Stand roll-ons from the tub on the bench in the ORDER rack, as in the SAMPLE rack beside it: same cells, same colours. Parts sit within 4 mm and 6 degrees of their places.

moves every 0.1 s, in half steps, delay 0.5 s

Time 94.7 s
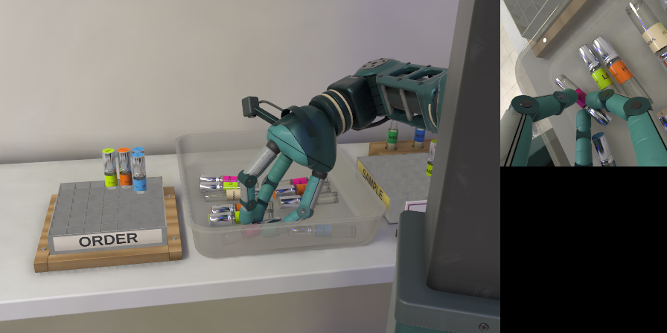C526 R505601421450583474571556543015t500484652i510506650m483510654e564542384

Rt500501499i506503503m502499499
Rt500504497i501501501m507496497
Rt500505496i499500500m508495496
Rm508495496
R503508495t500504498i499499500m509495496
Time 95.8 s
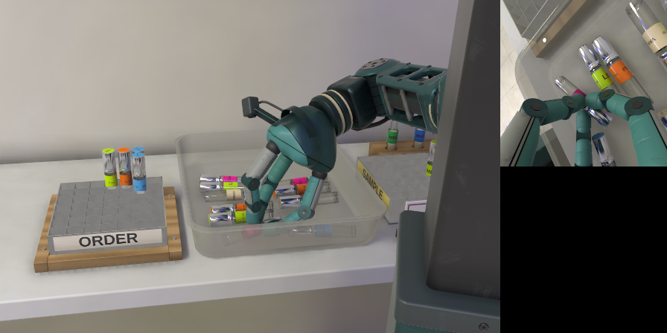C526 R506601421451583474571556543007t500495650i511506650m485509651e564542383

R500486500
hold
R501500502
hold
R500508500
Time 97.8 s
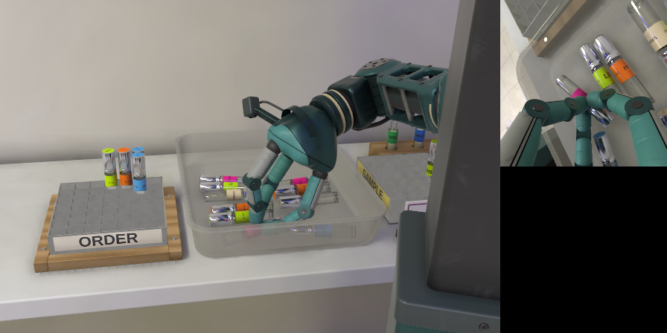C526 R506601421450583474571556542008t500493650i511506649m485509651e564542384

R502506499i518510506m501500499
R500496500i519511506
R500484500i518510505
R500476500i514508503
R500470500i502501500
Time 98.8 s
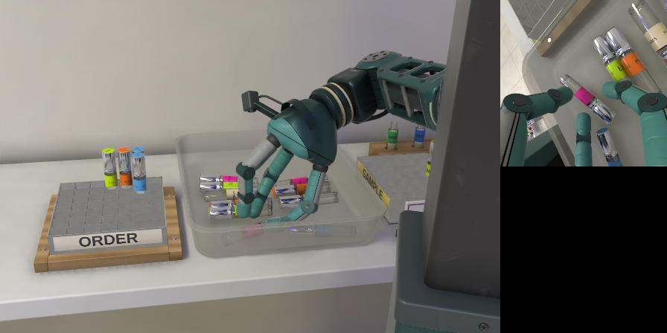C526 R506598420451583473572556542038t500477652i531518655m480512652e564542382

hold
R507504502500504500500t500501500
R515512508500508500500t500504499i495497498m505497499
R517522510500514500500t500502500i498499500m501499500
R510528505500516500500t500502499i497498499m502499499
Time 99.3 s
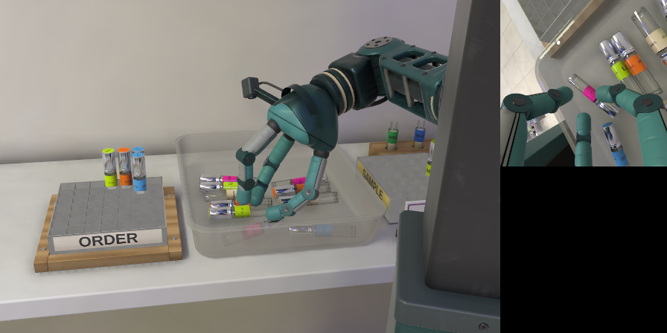C526 R506594420451583472572556541031t500477652i521512652m480512652e565542382

R499530498500512500500t500505498i493496497m506497497
R491526492t500501500i499499500m501500500
R490520493502502499500t500503499i496498498m504498499
R492516494t500497501i504502502m497502502
R495512497
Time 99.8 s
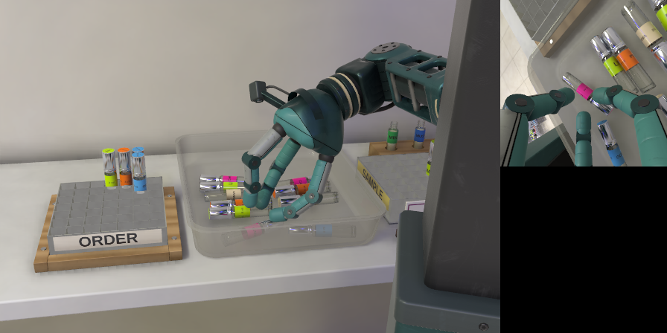C526 R508597422449583475574556536025t500479652i518510652m482510652e565542380

Ri505503502m497502502
Rt500499501i503502502m497502502
Rt500501501
Rt500504500i502501501
Rt500505500
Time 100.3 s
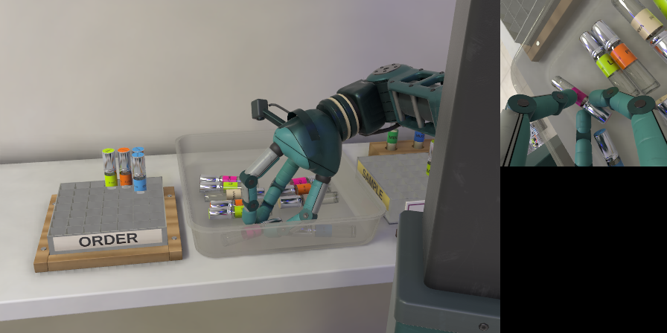C526 R506602421449583478576556533021t500481651i516509651m484509651e565542379

Rt500505500
Rt500502499i498499499m501499500
Rt500505497i494496497m505497498
R500504500
R500492500i495497498
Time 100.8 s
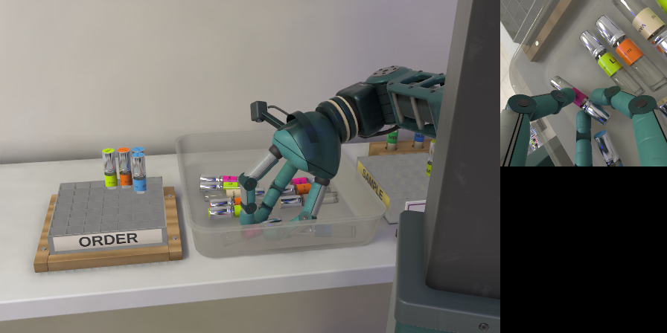C526 R506602421449583478576556533021t500482652i516509652m484509651e565542379

R500480500t500504498
R500466500m505497498
R500458500t500502499i494497497m506497497
R500458500t500502499i493496497m507496497
R500464500t500503499i492495496m508495496
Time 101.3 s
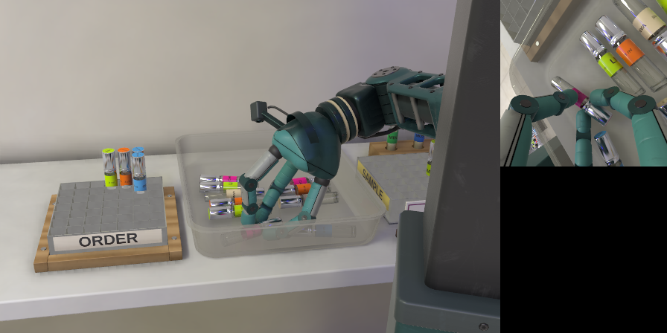C526 R506602421448583478576556533017t500485651i515509651m485509651e565542379

R500478500t500503499i491495496m509495496
Rt500503499i491495495m510495495
hold
Ri490495495
R500498500
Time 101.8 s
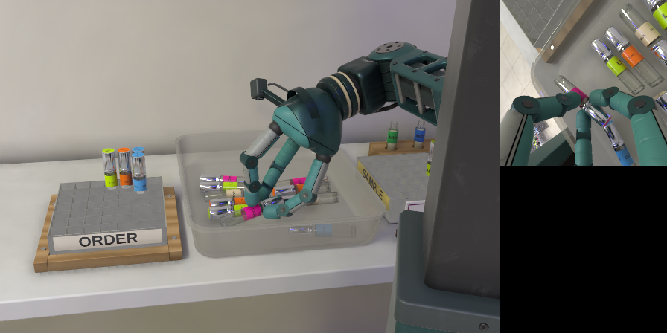C526 R506593420449583478576556533014t500488649i514508651m485509651e566542376

R498488501505496496500
R494476500515490494500m510495495
R490472501522484490500t500501500m510495495
R487474498526480488500m510495495
R483478499528478488500i490495495
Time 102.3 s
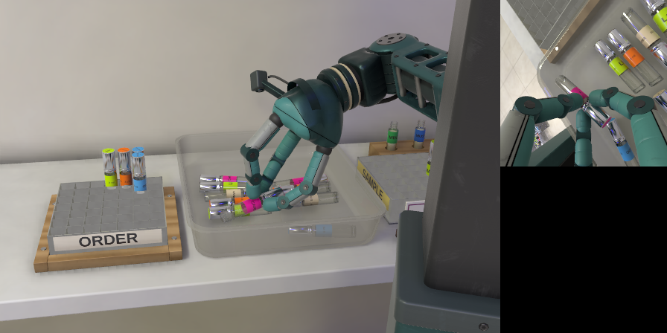C526 R506592421449583478576556533012t500490649i514508651m485509651e566542376

R481480499530476487500i490495495
R479482500530476487500i490496495
R477484500530478487500i490496495
R475486501529478485500i490496495m511495494
R473486501529478485500i490496495m511495494
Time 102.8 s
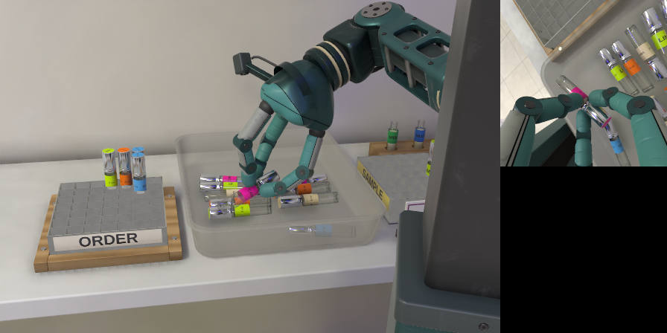C526 R504586421457589486575543550012t500490649i514508651m485509651e566542376

R471486502530476487500i490496495m511495495
R470486502530476487500i490496495m510496495
R468488505530478487500i490496495m510496495
R464488506530478487500i490496495m511496495
R462492507530478487500i490496495m511496495
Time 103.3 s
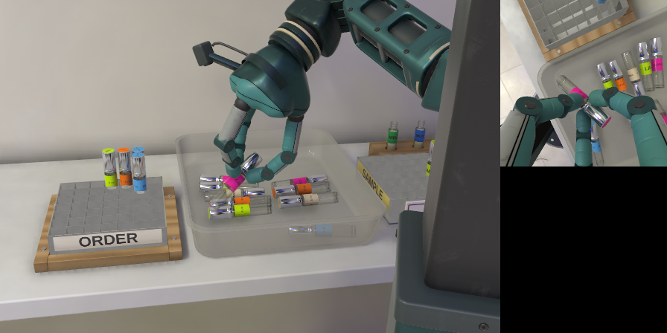C526 R499583421470595504566518573012t500490649i514508651m485509651e564542377

R463492509531478485500i490496495m511496495
R463494509531478485500i490496495m511496495
R461492509530476487500i489497495m511496495
R461496509530476487500i489497495m511496495
R462496511530478487500i489497495m511496494
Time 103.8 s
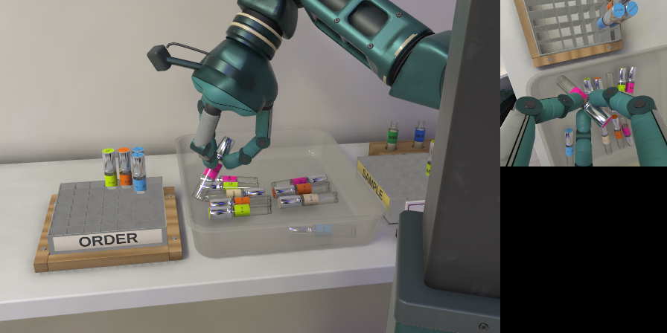C526 R491579423478595524550490586012t500490649i514508651m485509651e559542381

R462500511529478485500i489497495m511496494
R463502510529476485500i489497495m511496495
R465504510530476487500i489497495m511497495
R471506508530478487500i489497495m511497495
R477510507528480488500i489497495m511497495
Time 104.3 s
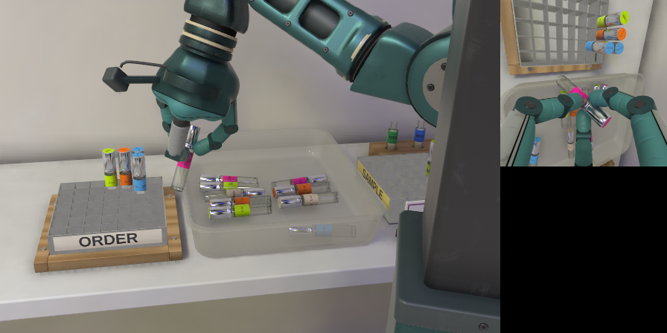C526 R481578426483588545529461587012t500490649i514508651m485509651e551540383

R486514502524482489500i489497495m511497495
R492516500521484492500i489497495m511497495
R498516499515488494500t500500499i489497495m511497495
R500510500509494495500i489497495m511497495
Ri489497495m512497495
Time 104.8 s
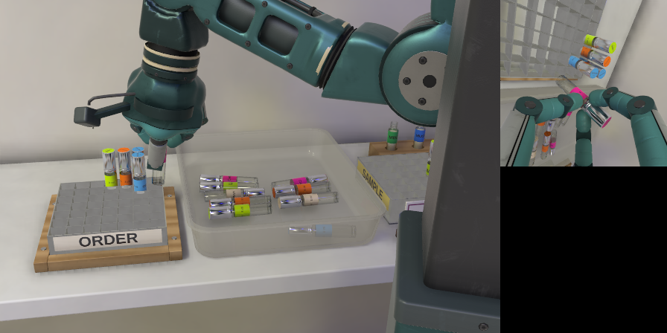C526 R472579429482575563506437577012t500490649i514508651m485509651e544539383

Ri489497495m512497495
Ri489497495m512497495
R500500500t500500501i490498496m510498496
R498504501t500499501i491499496m509498496
R498506501t500498501i492499497m509498496
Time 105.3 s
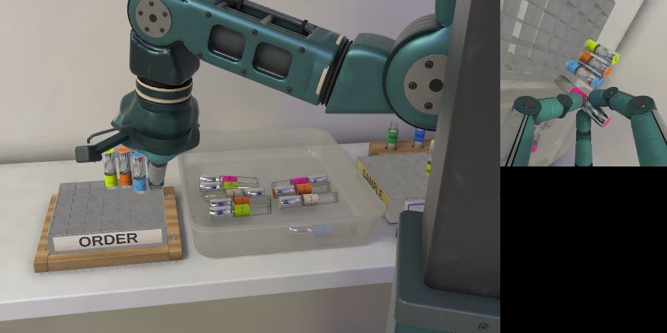C526 R471582430480567571494427568013t500489649i514508651m485508651e544539381

R500506500i492499497m508499497
R500506500i492499497m508499497
Rt500501500i494497497m506497497
hold
hold
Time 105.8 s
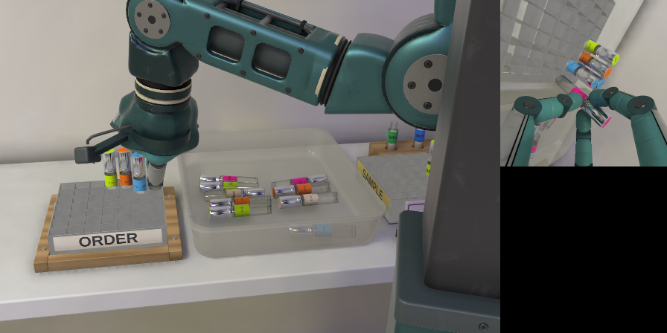C526 R471582430480567571494427568013t500489649i514508651m485509651e544539381

hold
R501500502
hold
Ri495497498
R502502499
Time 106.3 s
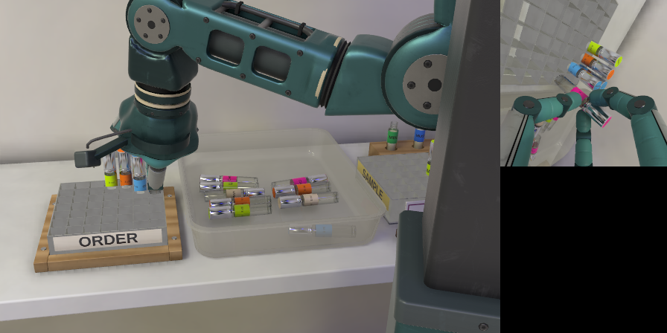C526 R471583430480567571494427568014t500488650i514508651m485509651e544539381

R502504499
R499506498i494497497
R499504498t500499500
Rm505497498
hold
hold
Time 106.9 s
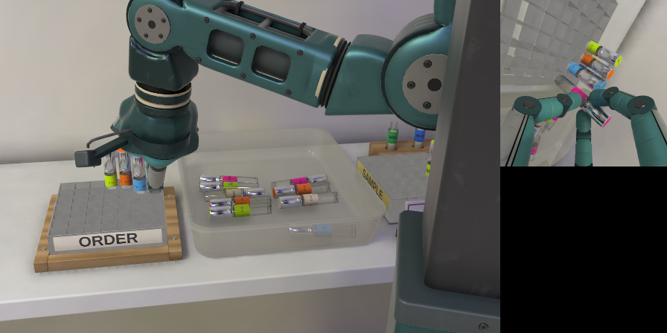C526 R471583430480567571494427568014t500488650i515508651m485509651e544539381

Rt500501500
R500498500
R500496500
R500494500
hold
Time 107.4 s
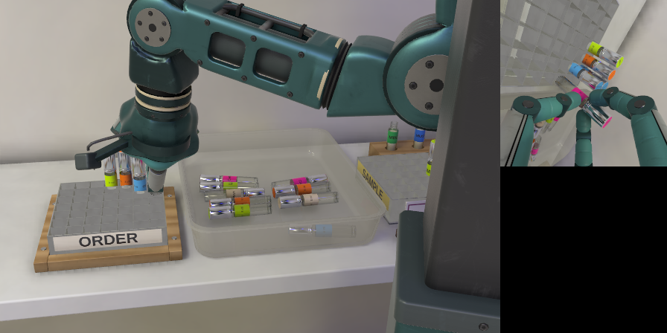C526 R471584430480567571495427568014t500487650i514508651m485509651e544539381

hold
hold
hold
hold
R500502500
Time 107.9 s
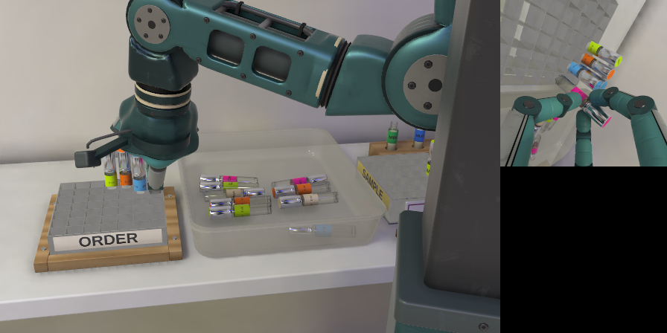C526 R471583430480567571494427568014t500488650i514508651m485509651e544539381

R500504500
R502504499
R502504499
R500504500
R500504500
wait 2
R500508500t500499500i496498498m504497498
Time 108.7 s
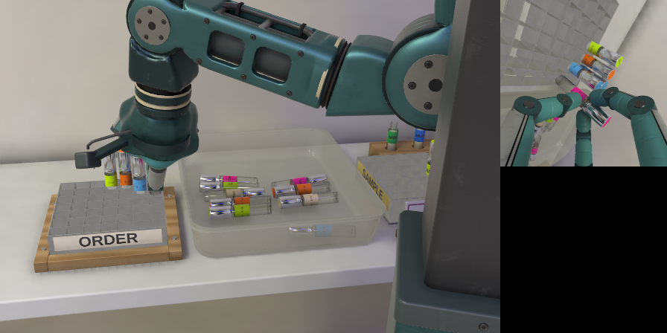C526 R471584430480567571494427568014t500488650i514508651m485509651e544539381

R500516500t500498500m504498498
R500522500t500498501i497499499m503498499
R500522500i498499499
R500520500t500499501m502499499
R500518500t500499500
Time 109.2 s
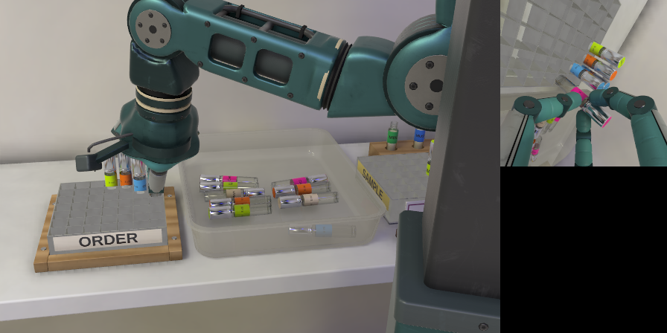C526 R471584430480567571494427568014t500488650i514508651m485509651e544539381

Rt500497500i500500499m500500499
Rt500493501i504502501m497502500
Rt500491502i506504502m495503501
Rt500493501m495503501
hold
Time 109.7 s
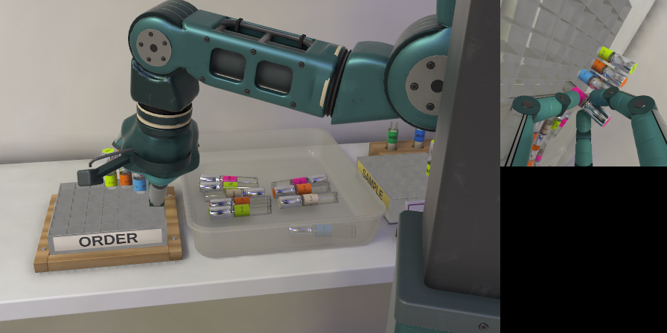C526 R471590430480567571494427568016t500486651i515509651m484509652e545539381

Ri502501500
hold
hold
hold
hold
